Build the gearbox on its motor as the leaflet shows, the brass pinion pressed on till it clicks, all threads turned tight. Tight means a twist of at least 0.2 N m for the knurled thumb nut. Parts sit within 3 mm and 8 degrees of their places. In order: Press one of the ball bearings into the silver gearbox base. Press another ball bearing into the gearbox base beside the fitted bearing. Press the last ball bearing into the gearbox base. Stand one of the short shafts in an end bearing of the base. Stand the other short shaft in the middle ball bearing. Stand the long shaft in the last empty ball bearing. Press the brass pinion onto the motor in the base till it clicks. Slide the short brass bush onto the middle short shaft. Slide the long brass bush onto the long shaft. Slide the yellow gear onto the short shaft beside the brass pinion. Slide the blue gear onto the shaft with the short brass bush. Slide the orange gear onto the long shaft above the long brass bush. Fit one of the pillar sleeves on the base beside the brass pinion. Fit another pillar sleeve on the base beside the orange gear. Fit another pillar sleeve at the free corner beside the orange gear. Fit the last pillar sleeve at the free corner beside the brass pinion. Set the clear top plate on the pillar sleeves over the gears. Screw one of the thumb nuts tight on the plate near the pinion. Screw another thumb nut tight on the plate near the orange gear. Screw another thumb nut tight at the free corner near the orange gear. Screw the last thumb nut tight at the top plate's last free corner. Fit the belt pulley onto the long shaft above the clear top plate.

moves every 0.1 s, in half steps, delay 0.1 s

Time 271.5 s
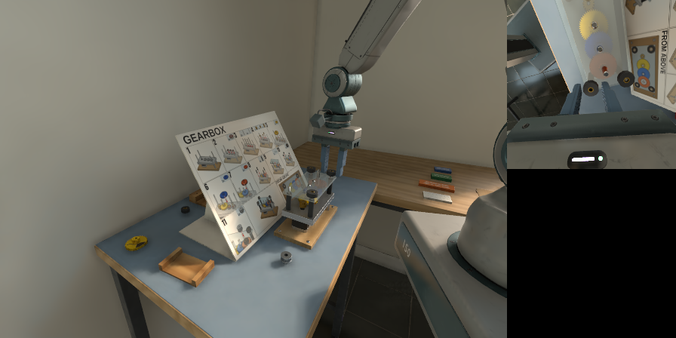C522 R550562399500600500421500562033e583434355

R500500500500484500500
hold
R500500500500528500500
R500500500500574500500
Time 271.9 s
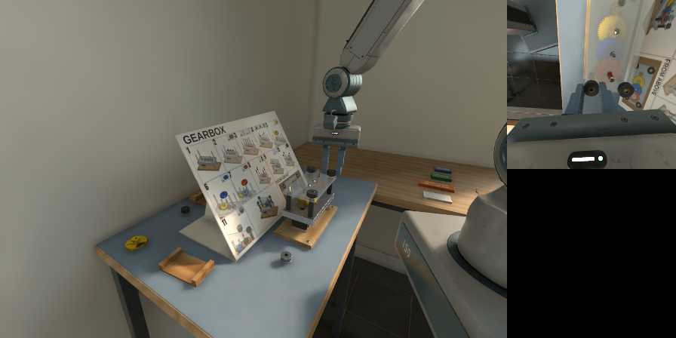C522 R550562399500600500409500541024e585435355

R500500500500612500500
R499500502501626498500
R499500502501626498500
R499500502500626500500
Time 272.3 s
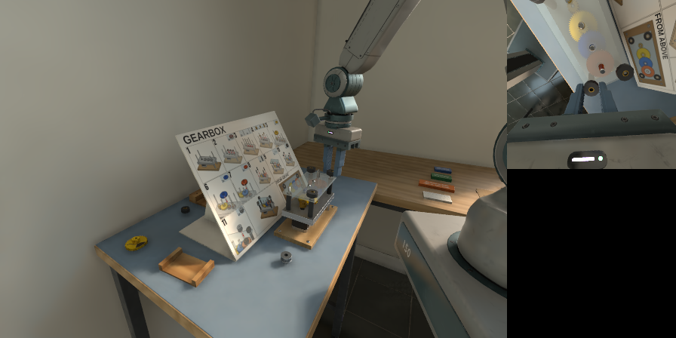C522 R551562399500600500454500589024e580434353

R498500503500628500500
R498500503500628500500e477500492
R498500503500628500500
R498500503500628500500
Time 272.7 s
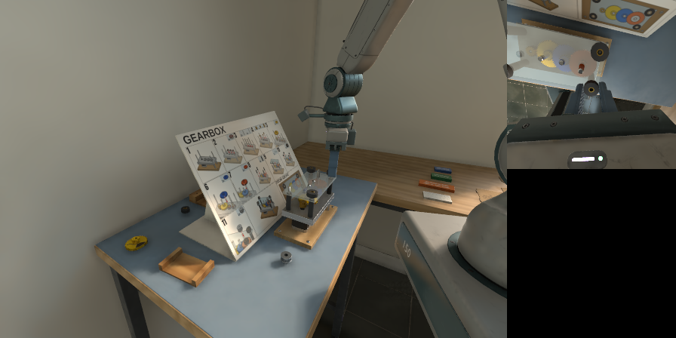C522 R551562399500600500540500592024e574433351

R498500503500628500500
R498500503500628500500
R500500504500628500500
R500500504500628500500
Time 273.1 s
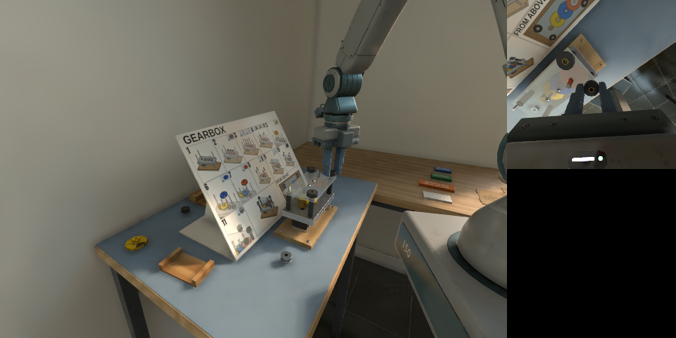C522 R550562398500600500597500526024e568433348

R500500504500626500500
R500500504501628498500
R500500504501628498500
R501500506501628498500
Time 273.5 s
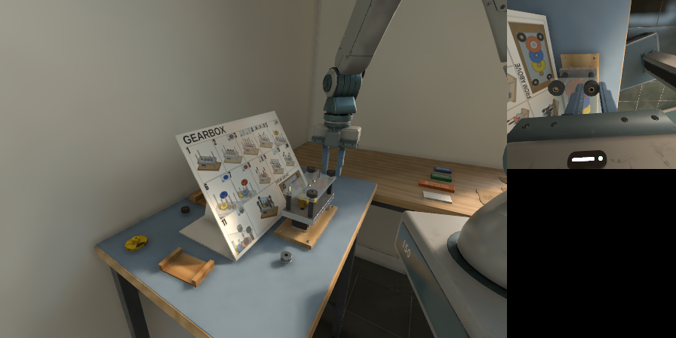C522 R550562398500600499580500441024e562434346

R501500506500628500500
R502500504500628500500e470506491
R502500504499626497500
R501500503499626497500
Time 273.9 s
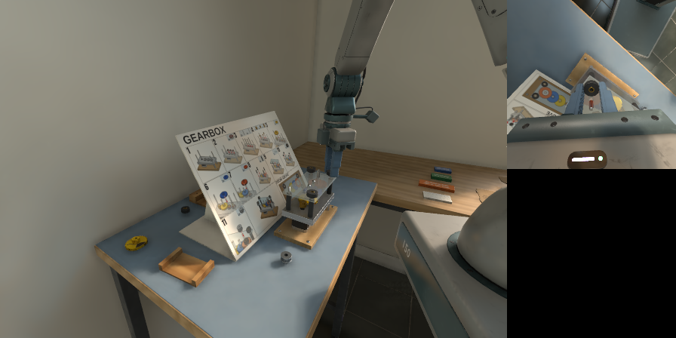C522 R550562399499600500504500400024e556435344

R501500503498600499500
R501500503500552500500
R501500503500516500500
hold
